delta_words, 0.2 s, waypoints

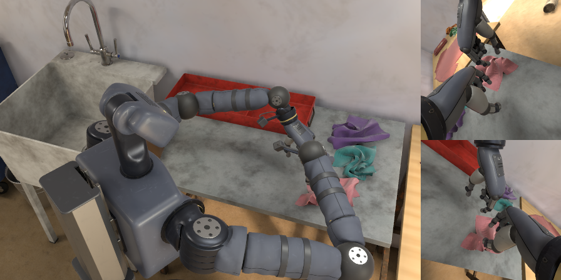R 255 1034 918, -1 100 -2, 47 2 88, 18, tips 15 24 124, 16 70 125, 6 44 74, -10 40 66, -21 39 59. L 226 1052 1015, -1 100 0, -71 -1 70, 35, tips 15 -12 125, 15 -81 125, 7 -43 74, -10 -40 65, -22 -39 59. Base. Camera 1141, -4 68 73, 100 6 0

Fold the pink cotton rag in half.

R left 12 down 13 near 4 cw 3 close 8t500507499i500493499m501500497r500500497l501501498 L right 22 down 12 near 12 cw 2 close 14t500492500i500511500m499500501r500500500l501500500 B500500500
